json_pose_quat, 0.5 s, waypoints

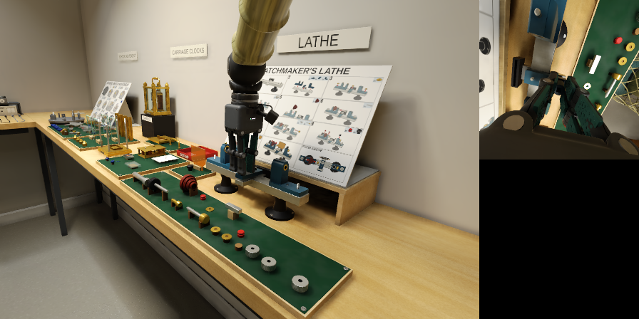R 797 -104 100, 0 0 -100, -99 10 0, 16. Base. Camera 312 -523 305, 72 63 -29, 67 -74 3
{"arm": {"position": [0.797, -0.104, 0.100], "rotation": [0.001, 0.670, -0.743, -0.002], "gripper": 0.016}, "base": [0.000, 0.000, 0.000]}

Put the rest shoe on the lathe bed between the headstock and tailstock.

{"arm": {"position": [0.797, -0.104, 0.094], "gripper": 0.000}}
